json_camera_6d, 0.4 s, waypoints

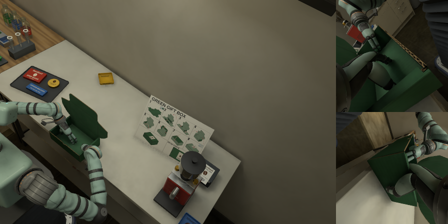R -452 226 1572, 8 31 95, -79 -56 24, 5, tips 10 30 103, 18 47 103, 4 48 104. L -594 153 1608, -17 62 77, -81 -53 24, 81, tips 13 8 102, 18 -89 104, 1 -94 104. Base. Camera 2316, 19 -61 -77
{"right": {"position": [-0.452, 0.226, 1.572], "rotation": [-0.607, 0.769, -0.200, -0.791, -0.561, 0.243], "gripper": 0.005, "thumb": [0.010, 0.030, 0.103], "index": [0.018, 0.047, 0.103], "middle": [0.004, 0.048, 0.104]}, "left": {"position": [-0.594, 0.153, 1.608], "rotation": [-0.557, 0.581, -0.594, -0.812, -0.531, 0.242], "gripper": 0.081, "thumb": [0.013, 0.008, 0.102], "index": [0.018, -0.089, 0.104], "middle": [0.001, -0.094, 0.104]}, "base": [0.000, 0.000, 0.000]}

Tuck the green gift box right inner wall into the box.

{"right": {"position": [-0.454, 0.234, 1.583], "rotation": [-0.604, 0.770, -0.206, -0.793, -0.557, 0.246], "gripper": 0.000, "thumb": [0.014, 0.039, 0.100], "index": [0.017, 0.045, 0.103], "middle": [0.004, 0.044, 0.103]}, "left": {"position": [-0.597, 0.159, 1.616], "rotation": [-0.555, 0.576, -0.600, -0.811, -0.533, 0.239], "gripper": 0.072, "thumb": [0.015, 0.006, 0.103], "index": [0.018, -0.089, 0.104], "middle": [0.005, -0.085, 0.106]}, "base": [0.000, 0.000, 0.000]}
